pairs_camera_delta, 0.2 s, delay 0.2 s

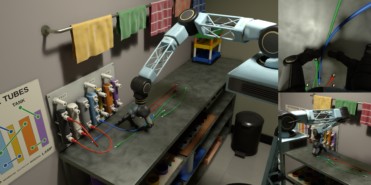R 2 209 1448, -2 88 47, -89 -23 39, 17, tips 0 -21 158, 30 125 157, 0 19 160, -30 125 157. Base. Camera 867, -4 -88 -46

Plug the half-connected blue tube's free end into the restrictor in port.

position x=+25 y=-29 z=+51 rotation rx=+0.7 ry=-4.4 rz=-2.9 grip=-1 thumb thumb_x=+0 thumb_y=+0 thumb_z=+0 index index_x=+0 index_y=+0 index_z=+0 middle middle_x=+0 middle_y=+0 middle_z=+0 ring ring_x=+0 ring_y=+0 ring_z=+0 | base forward=+0 left=+0 turn_left=+0.0
